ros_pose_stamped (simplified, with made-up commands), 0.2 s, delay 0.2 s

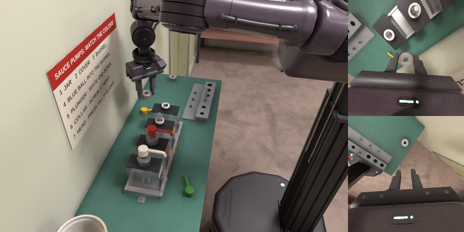R 485 -343 990, 0 1 -100, 65 -76 -1, 25. L 537 61 904, 1 0 -100, 69 72 1, 36. Base. Camera 276 792 1434, 17 -76 -63, -98 -22 0
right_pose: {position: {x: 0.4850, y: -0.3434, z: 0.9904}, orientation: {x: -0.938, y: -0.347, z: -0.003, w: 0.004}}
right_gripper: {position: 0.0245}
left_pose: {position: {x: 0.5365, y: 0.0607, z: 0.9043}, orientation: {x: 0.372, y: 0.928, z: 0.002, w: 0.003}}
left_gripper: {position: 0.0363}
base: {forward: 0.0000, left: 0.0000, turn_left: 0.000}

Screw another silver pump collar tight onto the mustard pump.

right_pose: {position: {x: 0.4850, y: -0.3426, z: 0.9915}, orientation: {x: -0.938, y: -0.347, z: -0.003, w: 0.004}}
left_pose: {position: {x: 0.4872, y: 0.1200, z: 0.9301}, orientation: {x: 0.462, y: 0.887, z: 0.002, w: 0.001}}
left_gripper: {position: 0.0304}
base: {forward: 0.0000, left: 0.0001, turn_left: 0.000}
